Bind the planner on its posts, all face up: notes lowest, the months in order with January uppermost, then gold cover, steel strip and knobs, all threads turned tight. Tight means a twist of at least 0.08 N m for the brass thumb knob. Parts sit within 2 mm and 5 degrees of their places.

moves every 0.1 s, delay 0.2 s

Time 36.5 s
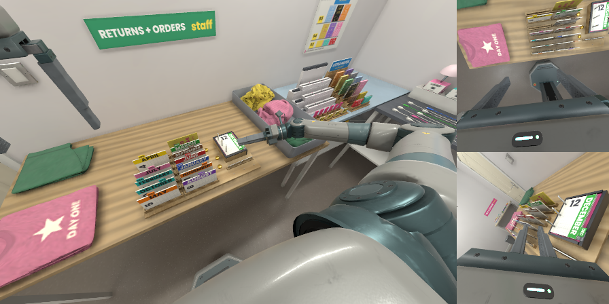C548 R508627375405531492521580556026e633577327 L418550303500600500588500547128e358504247

R470492478518483494500
R469492478518482494500e479504522
R470492479518482494500
R471493480518482494500
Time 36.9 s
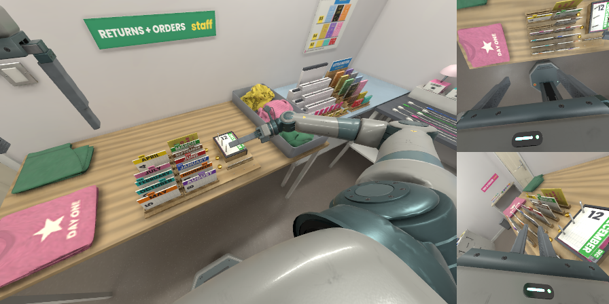C548 R499624368410540481513565575026e627579333 L418550303500600500588500547128e358504247

R473495481518483494500
R476498482518482494500
R479501484519482494500
R481504486519482494500
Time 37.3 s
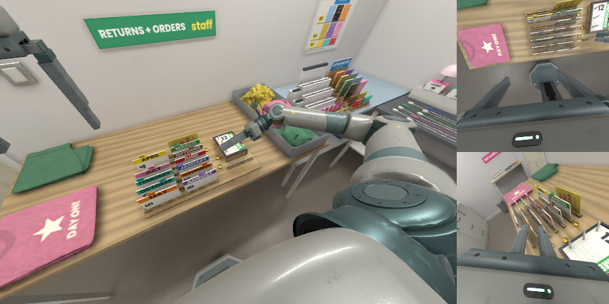C548 R491623363417549474502551586026e622580338 L418550303500600500588500547128e358504247

R482505487519483494500
R482506487518483494500
R483505488518483494500
R483506488518482494500
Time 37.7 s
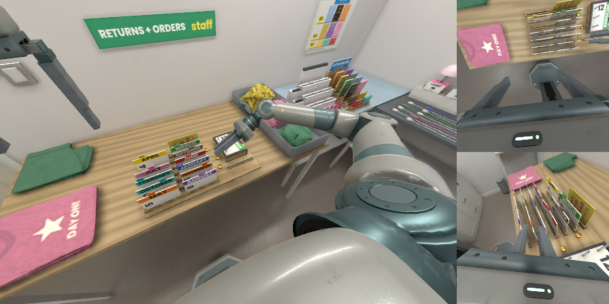C548 R485624359426560470487532594026e614581345 L418550303500600500588500547128e358504247

R483505488518482494500
R483506488518482494500
R484508488517483494500
R483515489515486495500
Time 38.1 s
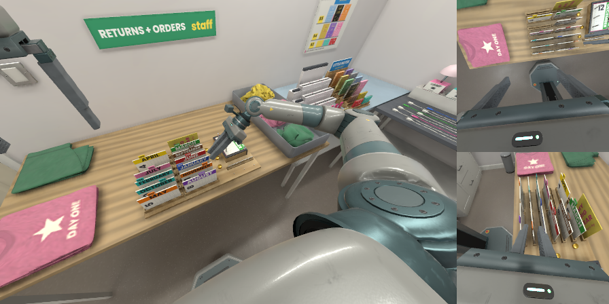C548 R479626355436570469470514594026e605582351 L418550303500600500588500547128e358504247

R483524490511490497500
R486535492507494498500
R491539494
R496534496
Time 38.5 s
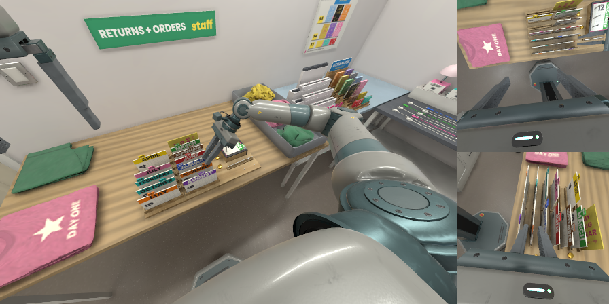C548 R474632352444578471456502590026e595583355 L418550303500600500588500547128e359504247

R499523498
R500512498
hold
hold
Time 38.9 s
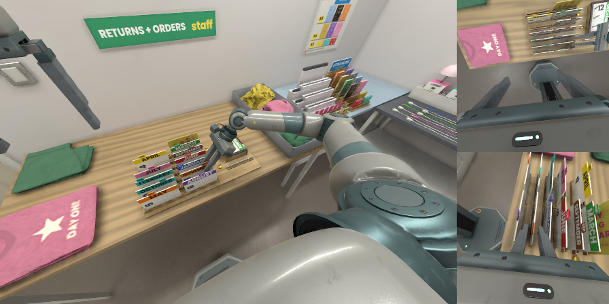C548 R472642351445579472455500589026e593588355 L418550303500600500588500547128e358504246

R500499499500500500474
hold
hold
hold
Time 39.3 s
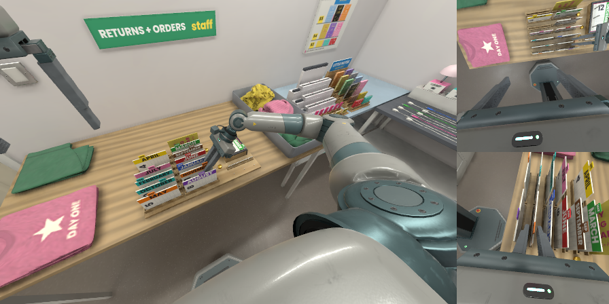C548 R472643351445579472455500589006e593589354 L418550303500600500588500547128e358504247

hold
hold
R500492498e498494503
R500483498
R500464498
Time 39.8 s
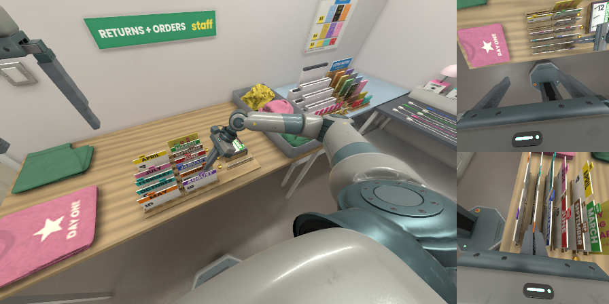C548 R472643351445579472455500589002e593589354 L418550303500600500588500547128e358504246

R500449498499501500500
R501437499498502500500
R501433500496504501500
R501436500492507503500
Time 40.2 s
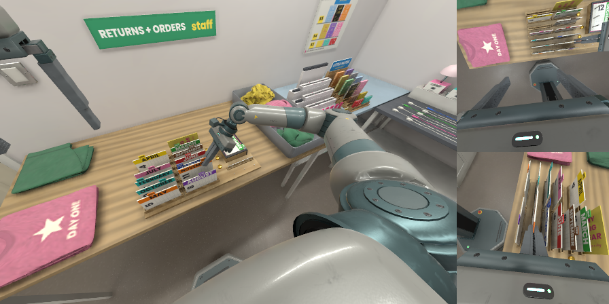C548 R472633351445579472455500589002e593585356 L418550303500600500588500547128e358504246

R501442501487511504500
R502449502483514505500
R506456506482515506500
R513469514481516506500
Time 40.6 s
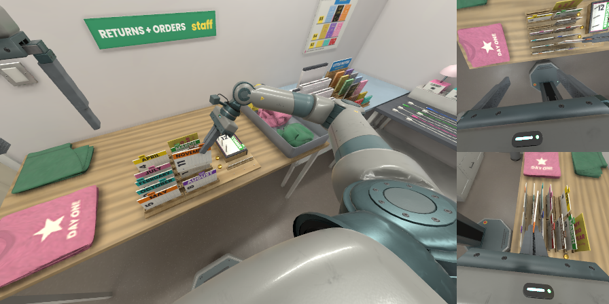C548 R472613351441575470463508592002e594577357 L418550303500600500588500547128e358504247

R521482521481516506500e531497484
R527492528481517506500
R531497532482517506500
R532500534482517506500
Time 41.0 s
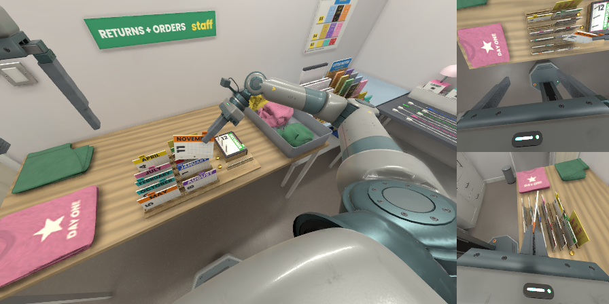C548 R477603356431564466478526594002e602575354 L418550303500600500588500547128e358504247

R533500534482517506500
R532501534481516505500
R532501534482516505500
R531502533482516505500
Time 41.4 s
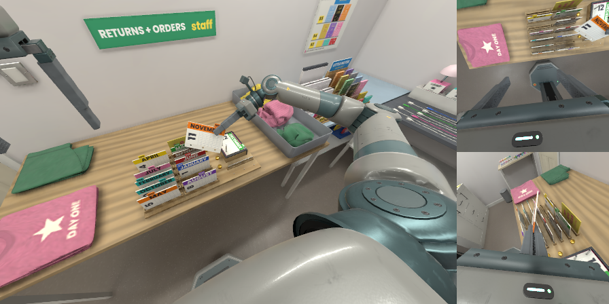C548 R487603367421552468493544589002e613575347 L418550303500600500588500547128e358504247

R529504531482517506500
R523508525481517506500
R517512520481517506500
R512516515482517505500
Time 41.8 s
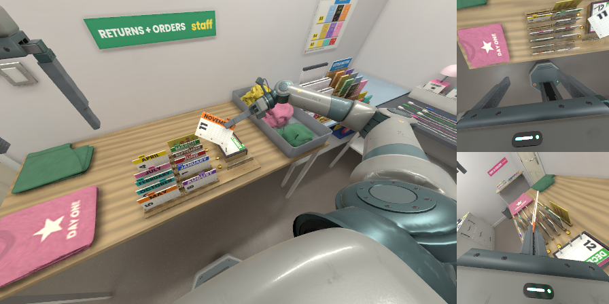C548 R498605379412540475507564577002e621576340 L418550303500600500588500547128e358504247

R510518514482517505500
R510519513482517505500
R509519512481516506500
R510519512482516506500
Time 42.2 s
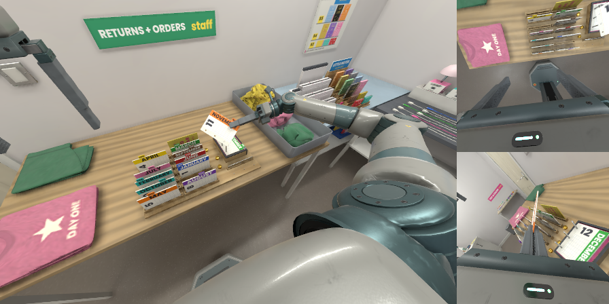C548 R501609384406531483515577562002e624577337 L418550303500600500588500547128e358504247

R510519513482516506500
R510520513482517505500
R510520513481517505500
R510520513481517505500
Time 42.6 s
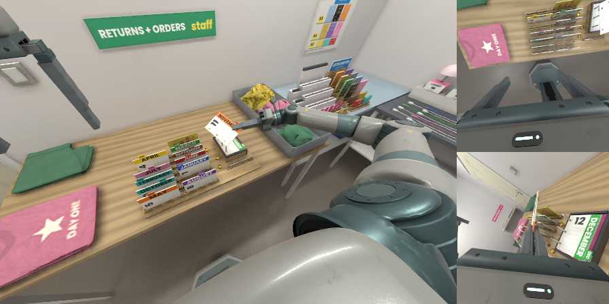C548 R504616388403523495519589541002e627580333 L418550303500600500588500547128e358504247

R511520513482517506500
R511521513483516505500
R510521511484514505500
R507521508488511504500
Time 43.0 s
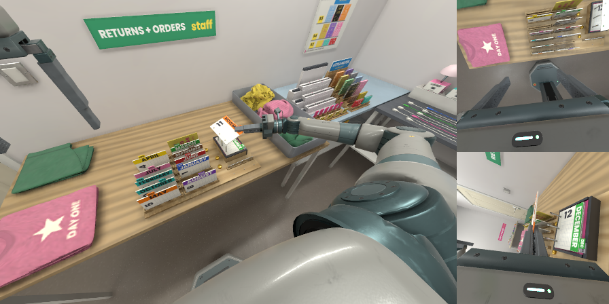C548 R508624394402517511519597515002e630583328 L418550303500600500588500547128e358504247

R504520504492507502500
R501517501
R500513500
R499508499
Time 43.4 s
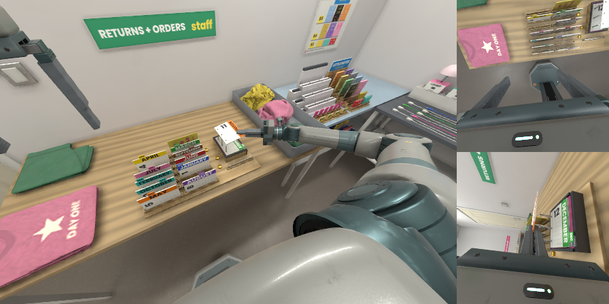C548 R510630396403516519516599503002e630587327 L418550303500600500588500547128e358504247

R500504499
hold
hold
hold
